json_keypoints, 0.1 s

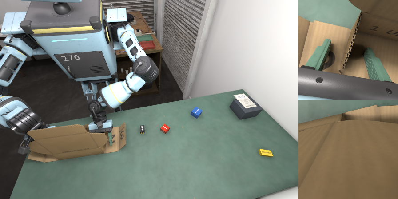R 516 -127 75, 1 -1 -100, 2 -100 1, 0. L 520 100 19, 61 0 -80, 1 -100 0, 61. Base. Camera 867 305 701, -68 9 -73, 14 99 -1
{"right": {"points": [515.6, -126.6, 195.2, 516.2, -117.4, 75.1, 516.6, -137.4, 75.3]}, "left": {"points": [447.3, 99.2, 114.8, 520.2, 59.1, 19.3, 519.7, 140.4, 19.3]}, "base": [0.0, 0.0, 0.000]}

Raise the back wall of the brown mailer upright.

{"right": {"points": [515.1, -127.2, 190.8, 514.5, -118.0, 70.8, 514.9, -138.0, 70.9]}, "left": {"points": [444.5, 98.9, 111.4, 519.1, 79.2, 17.2, 518.5, 120.5, 17.1]}, "base": [0.1, 0.1, 0.000]}
